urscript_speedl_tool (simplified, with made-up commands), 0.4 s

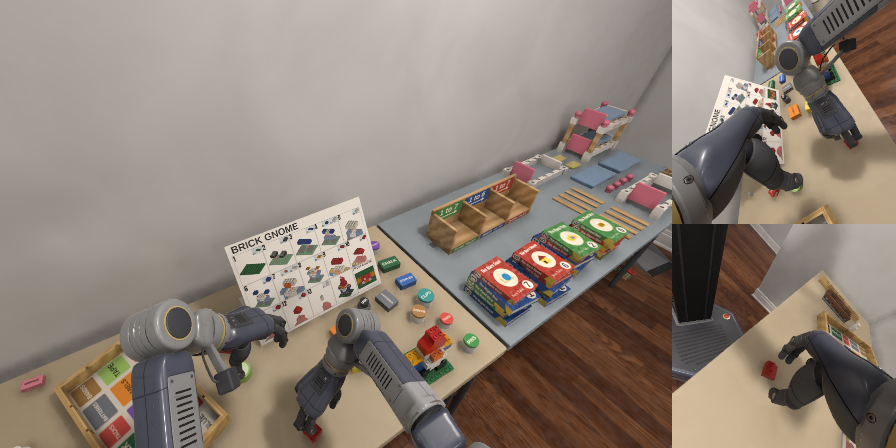R -31 774 267, 0 100 0, -74 0 -67, 48, tips 15 15 125, 24 78 125, 7 78 125, -10 40 66, -21 39 59. L -141 588 304, 0 100 0, -68 0 -73, 75, tips 15 -2 124, 24 -92 125, 6 -92 125, -10 -41 66, -21 -40 59. Base. Camera 853, 0 65 76, 100 0 0

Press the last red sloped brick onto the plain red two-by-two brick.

right: speedl(in_tool([-0.015, 0.054, 0.061, -0.01, 0.00, -0.26]), a=5)
right: rq_move(128)
right: set_thumb([0.000, 0.000, 0.000])
right: set_index([0.000, 0.000, 0.000])
right: set_middle([0.000, 0.000, 0.000])
right: set_ring([0.000, 0.000, 0.000])
right: set_little([0.000, 0.000, 0.000])
left: speedl(in_tool([-0.001, 0.001, 0.000, 0.00, 0.00, 0.00]), a=5)
left: rq_move(56)
left: set_thumb([0.000, 0.000, 0.000])
left: set_index([0.000, 0.000, 0.000])
left: set_middle([0.000, 0.000, 0.000])
left: set_ring([0.000, 0.000, 0.000])
left: set_little([0.000, 0.000, 0.000])
set_base([0.000, 0.000, 0.000])
